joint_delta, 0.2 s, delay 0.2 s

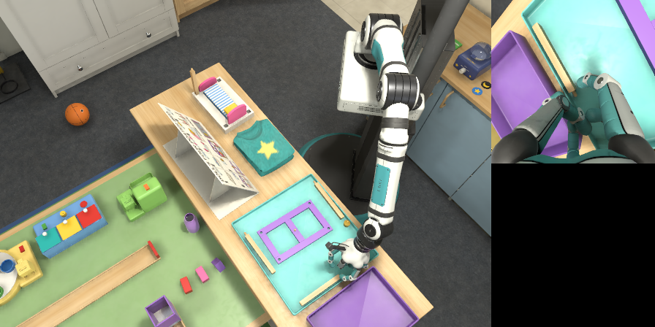R joints -95 67 73 -42 29 -96, 78 714 63, 29 32 -90, -62 -65 -44, 39, tips 0 28 99, 23 -7 147, 16 22 108, -16 22 108, -23 -8 147. Torso joints 801. Base. Camera 279 1146 1518, 11 -47 -87, -98 -18 -3

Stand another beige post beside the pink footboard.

R499510489501499487499t500500500i500499500m500500500r500499501l500500500 B500500500
